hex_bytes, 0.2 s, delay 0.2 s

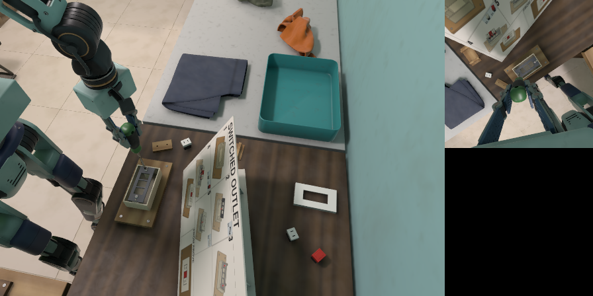R -228 562 416, 2 100 1, -53 2 -85, 31. Base. Camera 1601, -1 83 55, 100 1 0

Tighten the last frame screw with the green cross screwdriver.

80480481F800800800D9F800800800
